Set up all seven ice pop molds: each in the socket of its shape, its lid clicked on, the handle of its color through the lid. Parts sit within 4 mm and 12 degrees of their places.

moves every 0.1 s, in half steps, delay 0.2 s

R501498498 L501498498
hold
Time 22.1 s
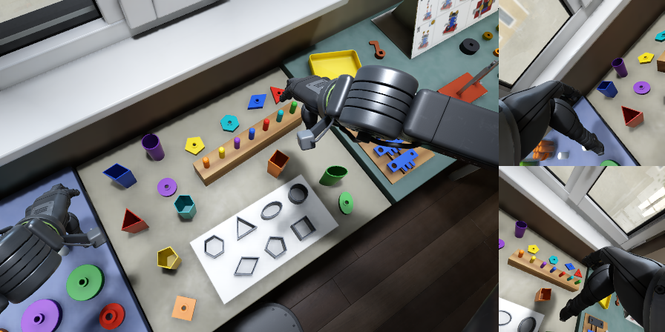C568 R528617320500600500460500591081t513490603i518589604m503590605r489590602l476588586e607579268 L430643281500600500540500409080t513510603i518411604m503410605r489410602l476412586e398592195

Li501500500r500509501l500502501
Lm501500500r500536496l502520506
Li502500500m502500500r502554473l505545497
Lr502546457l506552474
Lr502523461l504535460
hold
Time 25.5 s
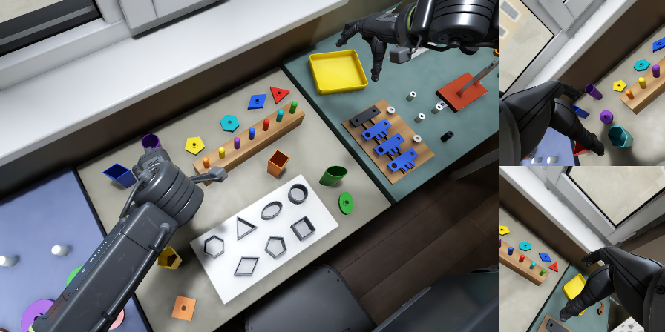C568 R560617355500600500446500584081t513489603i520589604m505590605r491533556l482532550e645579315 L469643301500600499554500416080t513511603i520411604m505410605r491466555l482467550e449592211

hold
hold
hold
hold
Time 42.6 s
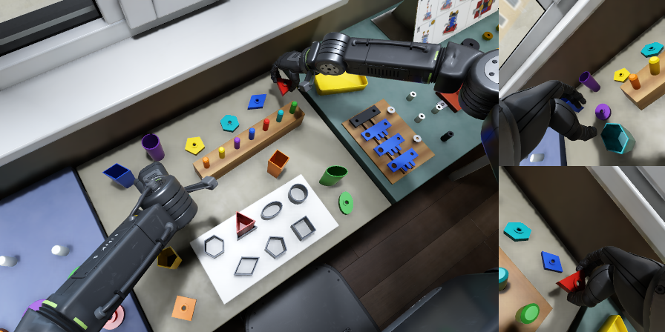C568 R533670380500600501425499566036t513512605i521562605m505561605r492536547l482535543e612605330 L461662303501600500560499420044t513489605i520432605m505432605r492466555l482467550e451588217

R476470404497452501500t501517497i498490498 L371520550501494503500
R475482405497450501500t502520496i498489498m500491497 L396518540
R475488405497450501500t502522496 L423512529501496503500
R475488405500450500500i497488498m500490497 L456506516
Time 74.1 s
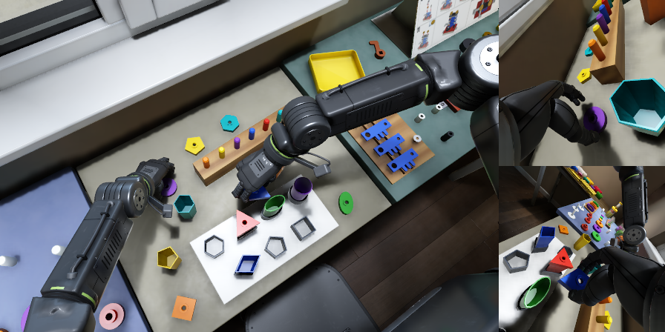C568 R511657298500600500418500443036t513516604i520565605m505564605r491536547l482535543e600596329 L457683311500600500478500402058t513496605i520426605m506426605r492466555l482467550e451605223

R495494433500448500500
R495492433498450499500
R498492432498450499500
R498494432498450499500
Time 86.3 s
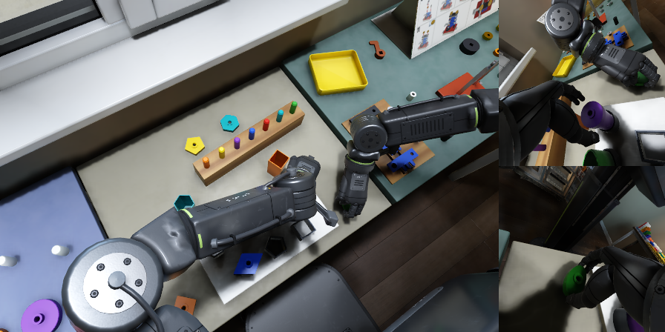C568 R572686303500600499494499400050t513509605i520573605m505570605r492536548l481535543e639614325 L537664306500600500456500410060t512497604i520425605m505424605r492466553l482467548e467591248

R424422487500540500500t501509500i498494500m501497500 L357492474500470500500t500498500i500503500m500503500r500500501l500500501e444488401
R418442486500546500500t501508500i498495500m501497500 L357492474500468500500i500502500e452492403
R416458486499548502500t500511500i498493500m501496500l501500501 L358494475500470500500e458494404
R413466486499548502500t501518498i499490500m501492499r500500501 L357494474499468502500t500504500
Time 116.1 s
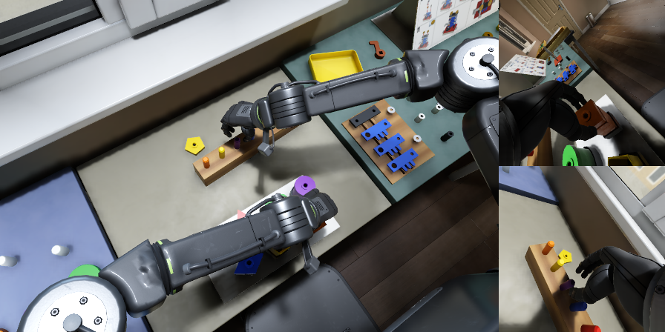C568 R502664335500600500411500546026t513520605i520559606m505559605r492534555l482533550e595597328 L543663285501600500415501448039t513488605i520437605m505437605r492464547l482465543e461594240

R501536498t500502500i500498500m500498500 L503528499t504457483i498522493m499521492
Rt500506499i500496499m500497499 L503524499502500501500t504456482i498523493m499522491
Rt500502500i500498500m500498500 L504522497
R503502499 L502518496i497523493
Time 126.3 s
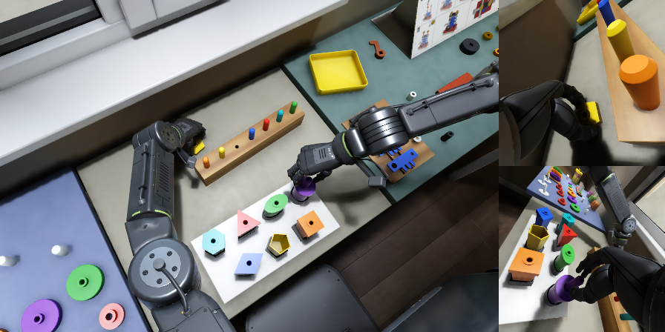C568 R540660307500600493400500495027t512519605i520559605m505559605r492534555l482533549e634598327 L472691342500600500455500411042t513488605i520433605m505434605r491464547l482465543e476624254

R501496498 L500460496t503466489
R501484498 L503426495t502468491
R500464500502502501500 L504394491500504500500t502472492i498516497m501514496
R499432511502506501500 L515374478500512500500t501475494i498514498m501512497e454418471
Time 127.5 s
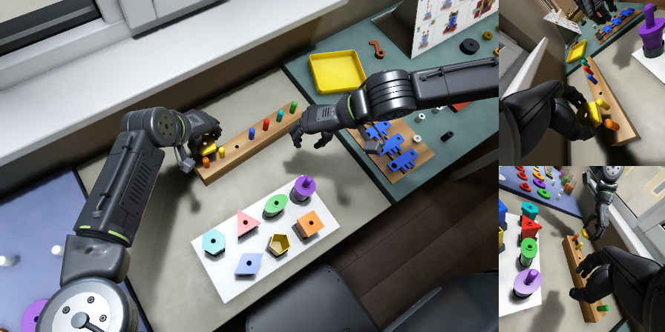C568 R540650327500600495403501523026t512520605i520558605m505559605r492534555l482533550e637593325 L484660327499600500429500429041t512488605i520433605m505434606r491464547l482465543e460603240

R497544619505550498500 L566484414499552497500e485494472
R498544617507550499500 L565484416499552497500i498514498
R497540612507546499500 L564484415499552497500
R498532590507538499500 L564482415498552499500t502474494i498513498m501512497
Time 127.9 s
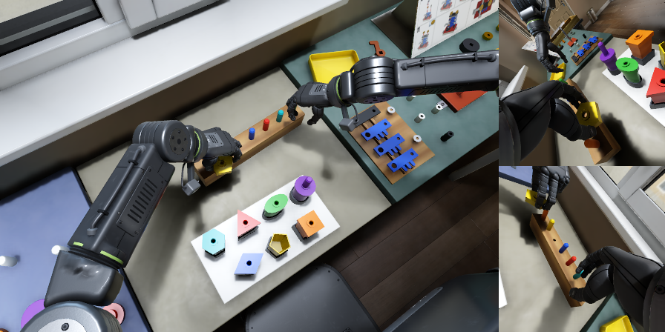C568 R539657346500600497413502549026t512520605i520558605m505559605r492534555l482533550e633595327 L494657314499600501412500452040t512487605i520434605m505435605r491464547l482465543e456602234

R499524566504528500500 L564482415498552499500t502476494m501511497
R499514538504518500500 L565482416498552499500t502477495i498512498e495496488
L565482416498552499500t502478495m501510497e499494497
Re490496502 L565482416498552499500i498511498e500492500
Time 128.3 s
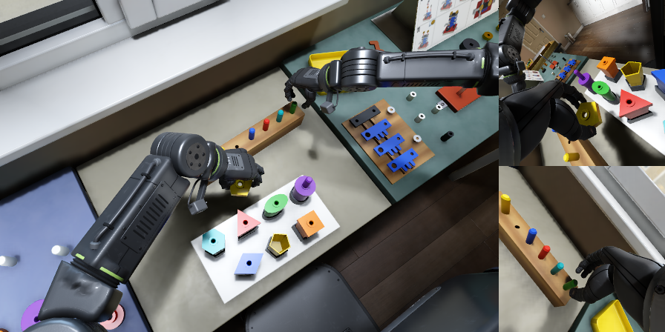C568 R539662361500600499424501565026t512520605i520558605m505559605r492534555l482533550e628598328 L504654300499600500402500479041t512487605i521434605m505435605r491464547l482465543e454601230

L565482416498554499500e501498503
R501498498500500500500 L565484416498552499500e505496509
L563490417499552497500e505496509
L560516423499548497500e506508514
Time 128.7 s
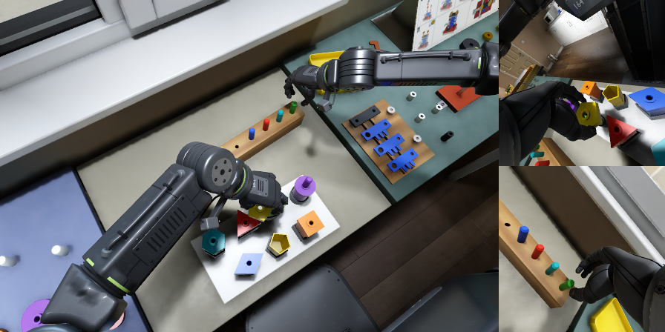C568 R539662362500600500426500567026t512520605i520558605m505559605r492534555l482533550e627598329 L515651287499600500400499507041t512487605i521433605m505434605r491464547l482465543e454600229

L551542432498542499500e506526516
L536558453500530500500e507534517
R499500497 L520556472e505530512
L508540488
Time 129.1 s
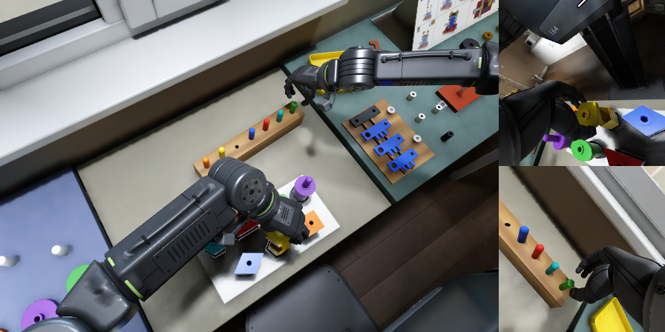C568 R539662362500600500426500567026t512520605i520558605m505559605r492534555l482533550e627598329 L524654276500600500405500532041t512487605i521433605m505434605r491464547l482465543e454600231

hold
hold
hold
hold
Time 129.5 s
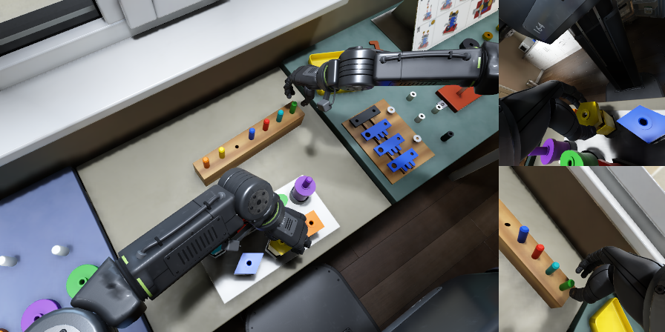C568 R539663362500600500426500567026t512520605i520558605m505559605r492534555l482533550e627598329 L525661274500600500407500537041t512487605i521433605m505434605r491464547l482465543e455604232

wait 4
Lt503477495i497512499
hold
hold
R498506499 L500512500
R497516501 L502526501
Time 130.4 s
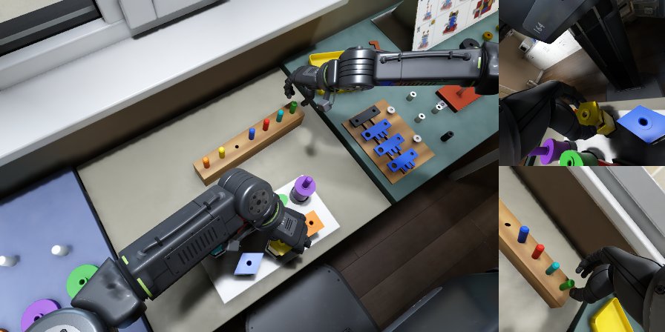C568 R539663362500600500426500567026t512520605i520558605m505559605r492534555l482533550e627598329 L525661274500600500407500537041t514487605i520433606m505434605r491464547l482465543e455604232

R497532501 L502534501
R497542501 L500534500t501472492i498515497m500513497
R500542500 L501530498500500500500t503460485i498522495m500519494
R501534498t500503500i500498500m500498500 L501528498t503458483i498523494m500521493
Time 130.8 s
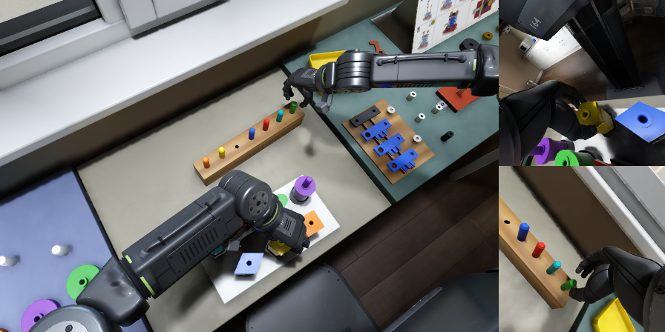C568 R538666363500600500426500567026t512520605i520558605m505559605r492534555l482533550e626599329 L526665274500600500407500537041t514487605i520433606m505434605r491464547l482465543e455606233

R502520496t501507498m500497499 L501524498t504458483i497523494
Rt500502500m500498500 L501522498i496524494
L499516497
hold
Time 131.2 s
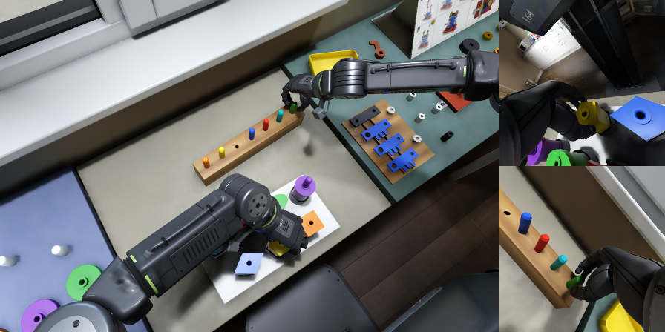C568 R538671363500600500426500567021t513523604i520557605m505557605r492534555l482533550e625602329 L526669274500600500407500537039t513486604i521434606m505434605r491464547l482465543e456609233

Li497522494m499521493
hold
hold
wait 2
R499498502
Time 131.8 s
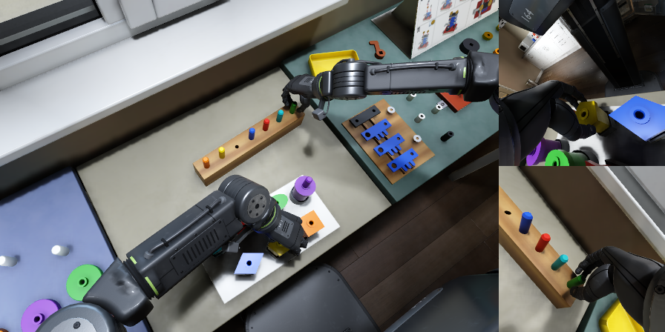C568 R538671363500600500426500567022t512522605i520556605m505556605r492534555l482533550e625603329 L526669274500600500407500537039t513486604i521434605m503435605r491464547l482465543e456609233

hold
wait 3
Rt500506500i500495500m500495500 L501502498t502477494i498511498m501511497
L501494498t499500500i500501500m500501500
Rt500506500i500495500m500495500 L501494498t500501500i500499500m500499500
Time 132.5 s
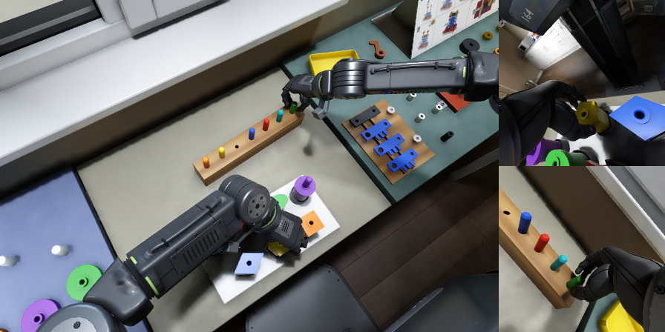C568 R538671363500600500426500567022t512522605i520556605m505556605r492534555l482533550e625603329 L526669274500600500407500537039t513486604i521434605m503435605r491464547l482465543e456609233

Rt500506500i500495500m500495500 Lt500501500i500498500m500498500
Ri500495500m500495500 L501496498t500501500i500498500m500498500
Rt500501500i500499500m500494500 Lt500501500i500497500m500498500
Rt501506498i499498499m500498499 Lt500509499i499492500m500492500r500500502l500501503
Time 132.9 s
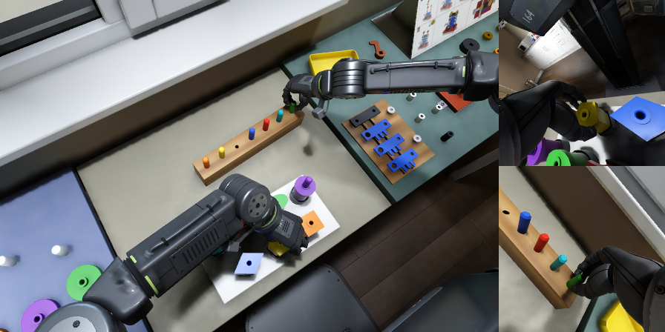C568 R538671363500600500426500567011t512527605i520551606m505551605r492534555l482533550e625603329 L526669274500600500407500537044t512489604i522432605m503433605r491464547l482465543e456609233

Rt501510497i499497499m500498498r500500498l501500499 L501496498t500509500i499491500m501490500r500501503
Rt501510497m500499498l501500498 L498482499t500506500i499495500m502493500r500502506l501502505
R501496498t501507498r500500497 L496468503500496500500i499500500m502499500e498478499
R501482498l500500498 L487464518500484500500r500500503l500500503
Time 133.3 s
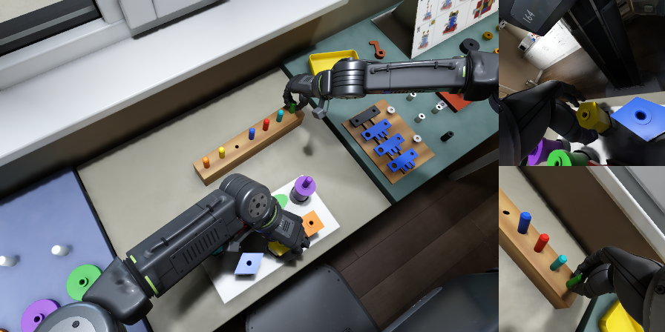C568 R538671363500600500426500567009t512528605i520551606m506549606r492534555l482533550e625603329 L526668274500600500407500537057t512495604i521425605m503426605r491465549l481466545e456609233

R501462498r499500498 L475470537500470500500t500497500i500503500m500503500r500500503l500500503
R499428497l500501499e511464496 L467480553500458500500t500491500i500508500m500508500
R500396496e512450495 L462488559500452500500t500488500i500513500m500512500
R498372486500496500500e512442493 L460492563500448500500t500488500i500513500m500512500r500500501
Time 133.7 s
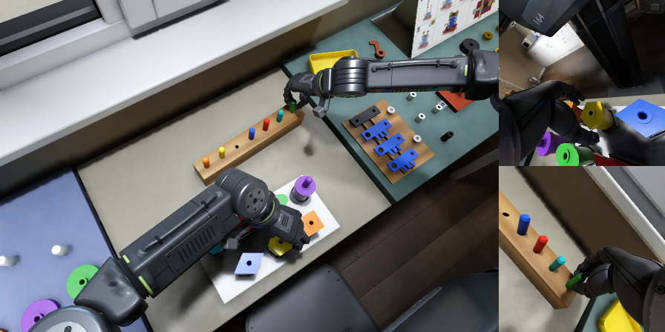C568 R538669363500600500426500567009t512529605i520551606m506550605r492534552l482533547e625602329 L524664277500600500405500530059t512497604i520425605m505425605r492466553l482467549e455606232

R495370469500488500500i499496498r500501499l500500499e516444490 L460494563500448500500t500493500i500507500
R490396435500476500500t501507498i499495498m499497499 L460494563502448501500t501496500i500501500m500501500r500500499l501500499
R485430404500464500500t501508498r500501498 L460496563502448501500t500501500i500502500m500501500r500500501l501500500
R483462380498456499500l500501499 L459496565502448501500t500497500i500503500m500503500
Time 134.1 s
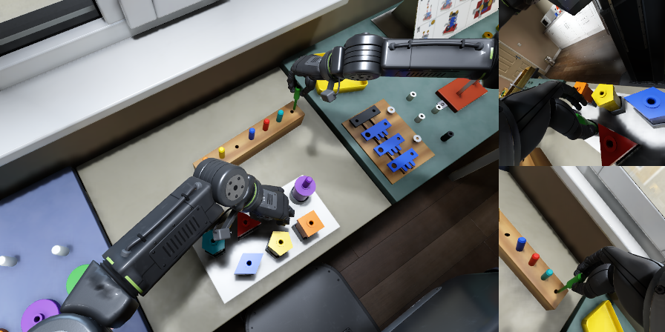C568 R538652362500600500425500566009t512529605i520551606m506550605r491534552l482534546e628593328 L518662287500600499400500503034t512484604i520438605m505438605r492466555l482467550e454605230

R479480370498450499500 L459496565502448501500t500498500i500502500m500502500r500500501e502492505
R479488365498448499500 L459496565502448501500t500494499i499503499m500503499r500500498l500500498e504488506
R478492362500448500500 L460496563502448501500t500499500i499500500m500499500r500500499l499500500e504484506
R478494362500448500500 L460494563502448501500t500496499i500502500m500502500l500500499e505486509
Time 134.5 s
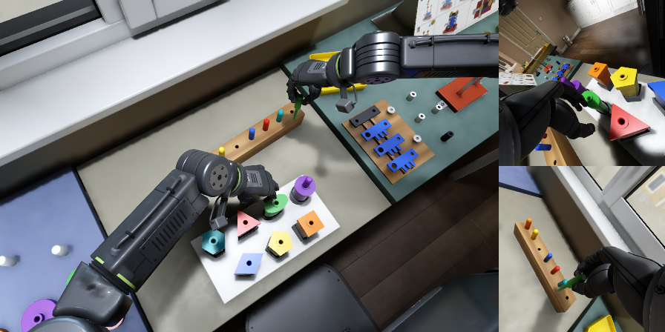C568 R535642345500600500413500549009t512529605i520551605m505549605r491535550l482534545e631590327 L511661298500600499403500474029t513482605i520440605m505440605r492466556l482467550e454604230

R478494362500450500500 L460494563502450501500t500500501i500500501m500501501r500500501l500500501e508486515
R479494365498450499500 L460494563500450500500t500497500i500501500m500501500e511484519
R480494372497452501500 L460496563500448500500t500501500
R485496395497460501500 L459494565502448501500t500501500
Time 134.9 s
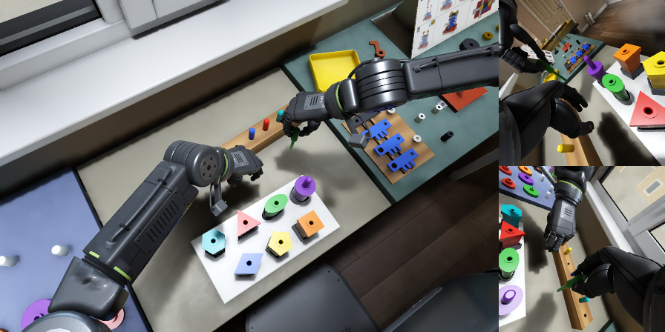C568 R532641324500600501402500522009t512529605i520551605m505549605r491535550l482534545e629588327 L505661308500600500415500448025t513479604i520442605m505441605r492466555l482467549e455601232

R489496421497470501500e471492504 L460494563502448501500i500499500
R494498453498482499500 L460494563502450501500
L465496558502452501500
L473508547502462501500
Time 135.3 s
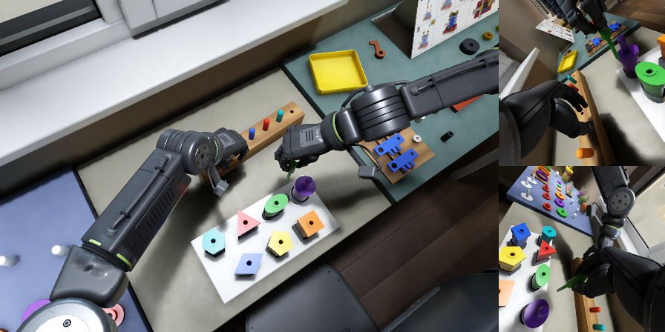C568 R529640306500600501400500499009t512529605i520551605m505549605r491535550l482534545e624587328 L498660319500600499433500426025t513480604i519442605m505441605r492466555l482467550e457599235

R500500496 L482518531502474501500
L490518515
hold
hold
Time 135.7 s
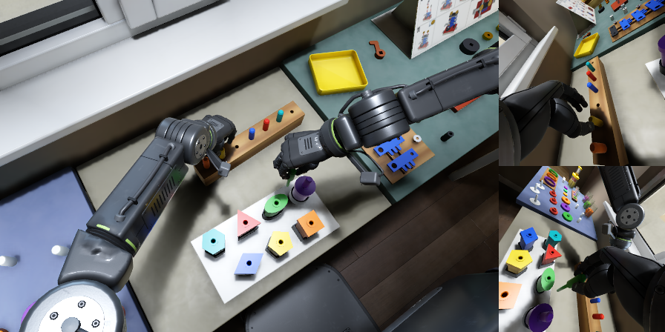C568 R529640304500600500400500495009t512529605i520551605m505549605r491535550l482534545e622586328 L493661327500600500452500412026t513480604i519441605m505441605r492466555l482467550e460597239

L501500498
hold
hold
R494506484500500504500 L498506499
R487514471499500506500 L496516500
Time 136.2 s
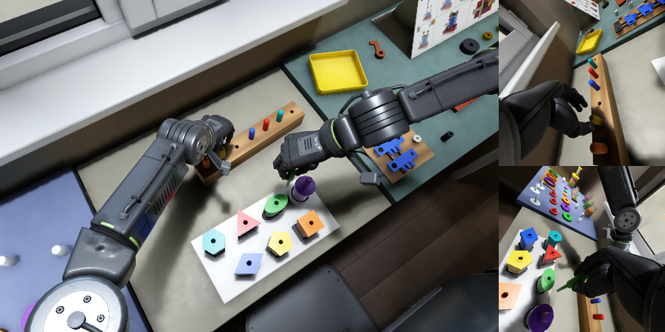C568 R529640304500600500400500495009t512529605i520551605m505549605r491535550l482534545e622586328 L492663328500600500454500411026t513480604i519441605m505441605r492466555l482467550e460597240

R481522457498500508500 L494532499
R478524454498500508500 L496542498t500497500i500502500m500502500
R484520463499500506500 L499544497t500495500i500504500m500504500
R491514478 L499534497t500495500
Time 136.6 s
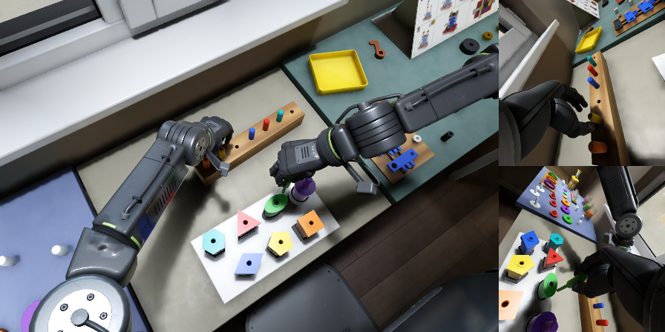C568 R526643300497600500400497495009t512529605i520551605m505549605r491535550l482534545e620587328 L491666329500600500454500411026t513480604i519441605m505441605r492466555l482467550e460599240

R498510490 L501522498t500495500i500504500m500504500
R500510496 Lt500496500i500504500m500504500
R501512498t500507498 Lt500496500i500504500m500504500
R501514498 Lt500496500i500505500m500504500
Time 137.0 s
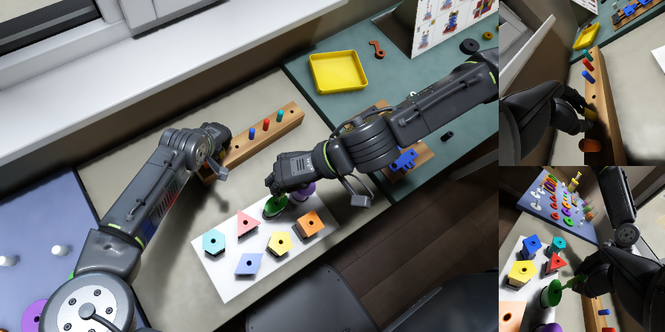C568 R525645296495600499400495495009t512529605i520551605m505549605r491535550l482534545e617589329 L491671329500600500454500411016t513474604i519446605m505446605r492466555l482467550e460603241

R501518498 Li500503500m500504500
R501518498 Lt500501500i500499500m500504501
R501514498 Lm500504500
Lm500505500
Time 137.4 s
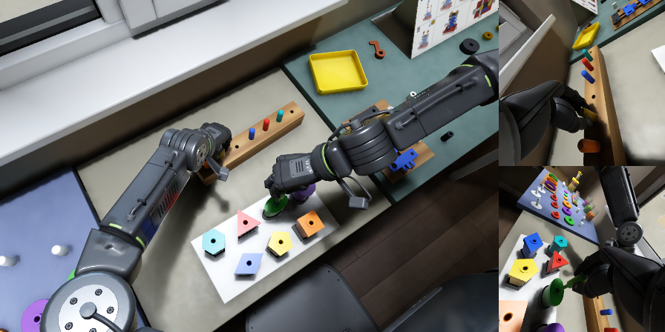C568 R525648296495600499400495495008t511529605i520551605m505549605r491535550l482534545e617591329 L491671329500600500454500411010t512472605i520448606m505451605r492466555l482467550e460603241

Lm500506500
Lt500495499i500502499m500501499
Lt501492498i500503499m500500499r500500498l500500498
Li500504499
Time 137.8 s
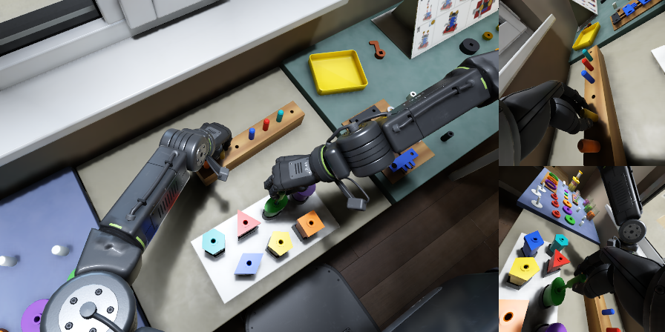C568 R525649296495600499400495495008t511529605i520551605m505549605r491535550l482534545e617592329 L491671329500600500454500411011t513474605i520447606m505455606r492466555l482467550e460603241

R501506498 Lt500494499i500503500m500502499r500500497
R501518498 Lt500496499l501500498
R501536498 Lr500500498l501499498
R501552498e489530504 Lr500499498
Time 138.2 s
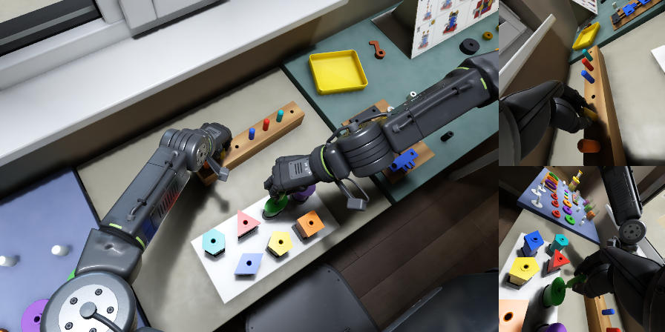C568 R525650296495600499400495495008t511529605i520551605m505549605r491535550l482534545e617592329 L491671329500600500454500411008t513471605i520448605m505453605r492466553l482467548e460603241

R501556498e494532504
R502548496e494526504 Le505496503
R502532496t501504499i499497499m500498499
R501516498t501500500i500499500m500499500
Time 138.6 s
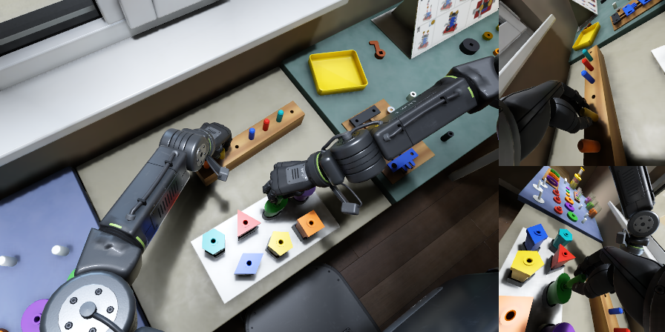C568 R524658296495600499400495495008t511529605i520551605m505549605r491535550l482534545e616596330 L491672329500600500454500411008t513472605i520448606m505454605r492465551l482466546e460603241

Rt500499500i500501500m500501500
Rt500499500i500502500m500502500
Rt500498500i500503500m500503500
Rt500497500i500503500m500504500
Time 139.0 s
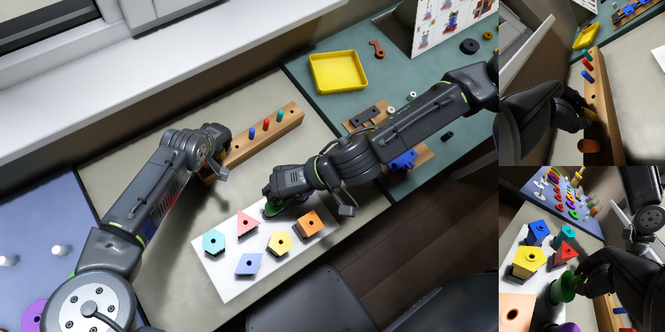C568 R525661296495600499400495495011t512527605i521551606m505550606r491535550l482534545e615599330 L491671328500600500454500411008t513472605i520448606m505454605r492465551l482466546e461602241

Rt500492500i500508500m500508500r500500502l500500501
Ri500505500r500498503
Rl501498503
Rt501498500r500499503l501498503
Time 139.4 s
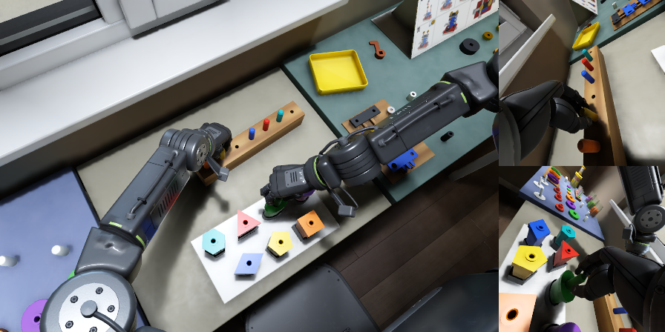C568 R525661296495600499400495495021t512523605i520557606m505556605r491535551l481534545e615599330 L491671329500600500454500411008t513472605i520448606m505454605r492465551l482466546e461602241

Rl501499503
Rr500500502
hold
Rr500500501l500500501
hold
R499498497
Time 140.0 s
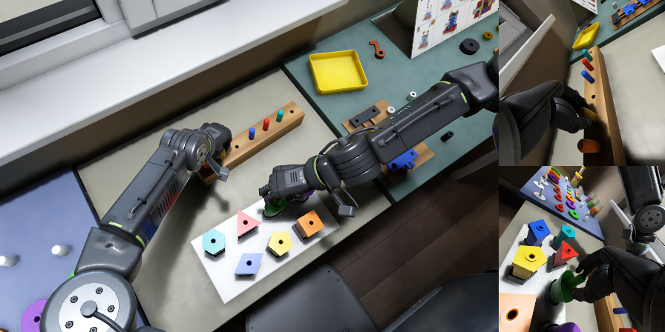C568 R525661296495600499400495495027t512519605i520559606m505559605r491534555l482533550e615599330 L491671329500600500454500411008t513472605i520448606m505454605r492465551l482466546e461602241

R499492497
R499478497
R501454503
R500424513500502500500
R498418537500506500500 L501490498
R494434571501510498500 L501474498
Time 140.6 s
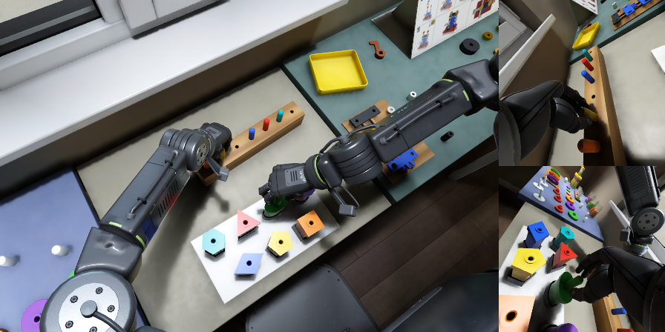C568 R524658296495600499400495495027t512519605i520559606m505559605r491534555l482533550e615597330 L491671329500600500454500411008t513472605i520448606m505454605r492465551l482466546e461602241

R493466601499514497500 L501446498
R492496621500518496500e514496498 L501412498
R490516629500520496500e506508501 L504386491500502500500
R492526630502520496500e495512502 L510368480500506500500
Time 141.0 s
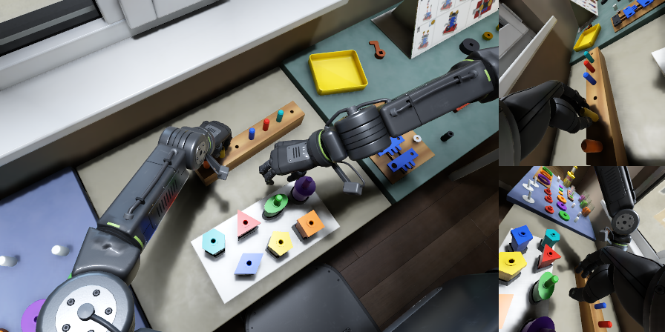C568 R524647305496600499400496500027t512519605i520559606m505559605r491534555l482533550e619591329 L491668329500600500454500411008t513472605i520448606m505454605r492465551l482466546e460600241

R492528630502518496500 L523380458500518500500
R492530630502518496500 L538410432500530500500t501495499i499504499
R490536624502518496500 L551444409500542500500t501494498i499505498l500500499e475482450
R491548614502518496500 L555470396498548499500r500500499e474492447
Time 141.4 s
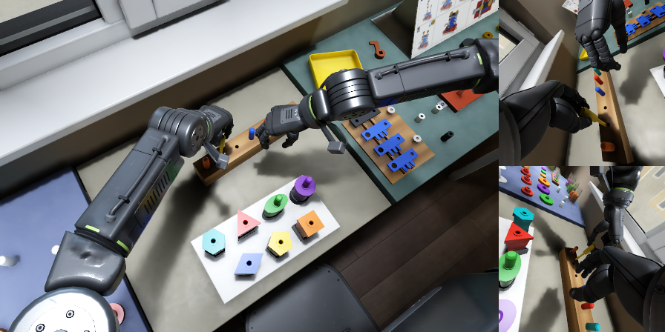C568 R522650326498600499401498510027t512519605i520559606m505559605r491534555l482533550e619592329 L492649326500600501451500413008t513472605i520448606m505454605r492465551l482466546e459591237

R495554589503514499500 L558486390498550499500
R498554555503508499500 L560492391498550499500
R501542525 L561494389498550499500
L561494389498552499500
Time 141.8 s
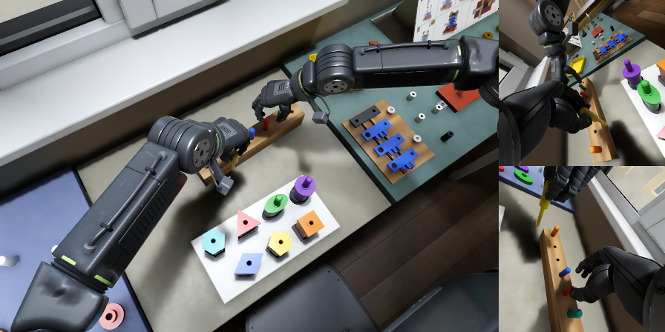C568 R521657345500600499402500519027t512519605i520559606m505559605r491534555l482533550e616597330 L501642312500600501432500427007t513472604i520449605m505454605r492465550l482466546e455589228

R500512500 L561494389498552499500e487508467
L559494393498550499500e490504471
L553494406498544499500e493504479
L540496426498534499500e494504484
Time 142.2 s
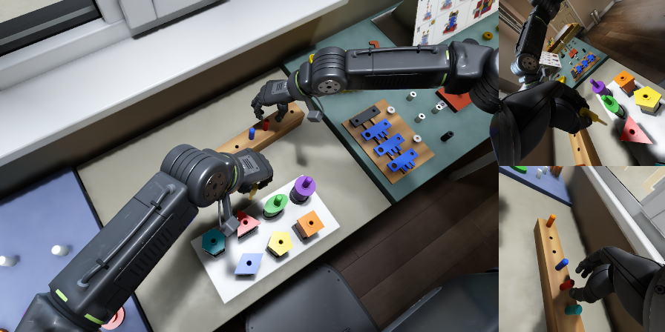C568 R521662349500600500402500521027t512519605i520559606m505559605r491534555l482533550e614600330 L510641294500600501414500448007t513472604i520449605m505454605r492465550l482466545e451590221

L529498450498524499500
hold
Lt500495499i499503499
hold
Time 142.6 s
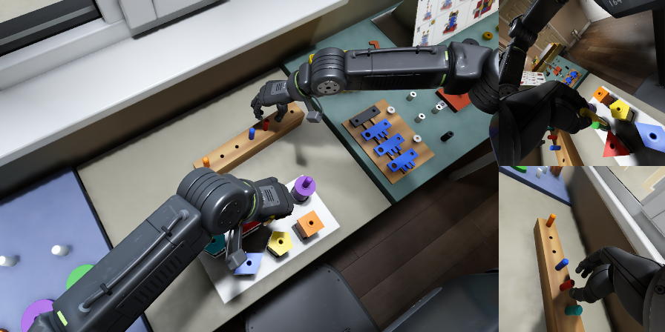C568 R520663349500600500402500521027t512519605i520559606m505559605r491534555l482533550e614600330 L517640281500600501406500467007t513472604i520449605m505454605r492465550l482466545e450590217

hold
Lt501495499m500501500
hold
hold
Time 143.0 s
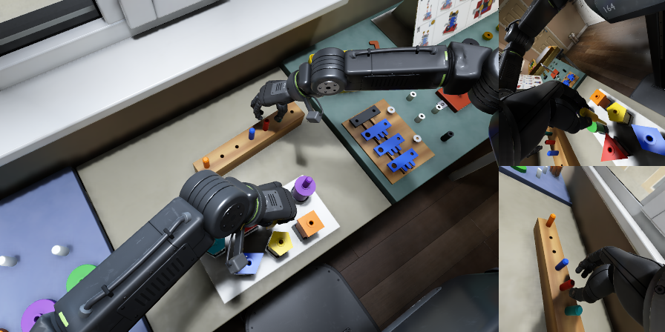C568 R520663349500600500402500521027t512519605i520559606m505559605r491534555l482533550e614600330 L518640280500600500405500470008t512472604i520449605m505454605r492465550l482466545e450590217

R502498496
hold
hold
hold
R500506500 L512506488
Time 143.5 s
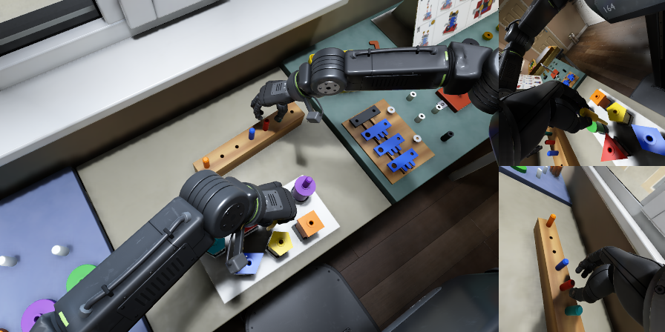C568 R520663349500600500402500521027t512519605i520559606m505559605r491534555l482533550e614600330 L518640280500600500405500470008t513472605i520448605m505454606r492465550l482466545e450591217

R497516501 L526514479
R497532501 L537520469499500497500
R498542499t500505500i499496500m500497500 L541524467
R500542500t500508500i499494500m500495500e486514502 L531522473
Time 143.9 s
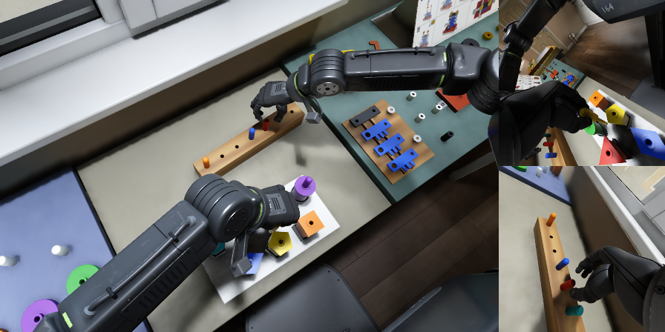C568 R520664349500600500402500521027t512519605i520559606m505559605r491534555l482533550e614601330 L520642279500600500405500470008t513472605i520448605m505454606r492465550l482466545e450591217

R501534498i500494500m500495500e488510501 L519522485
R501522498t500507500i500494500m500495500e491508500 L508518493e500508504
Rt500507500i500494500m500495500 L504518497e500506504
Rt500507500i500494500m500495500 L501518498
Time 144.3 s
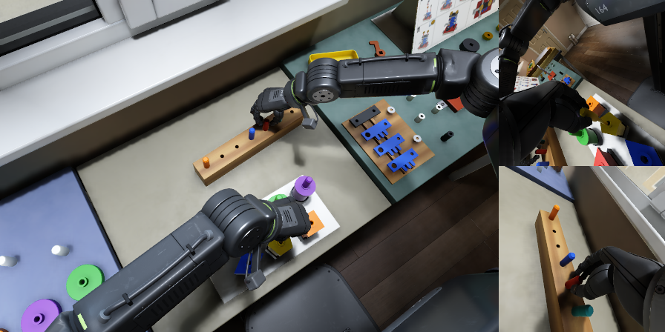C568 R520670349500600500402500521015t513526605i520553606m505554605r491534555l482533550e612603330 L525645275501600500405501470008t513472605i520448605m505454606r492465550l482466545e450592218

Rt500502499i500499499m500494500 L501520498
Rm500494500
Rt501508498i499495499m500499499
Rt501512497i499493499m500499498r500500499l500500499
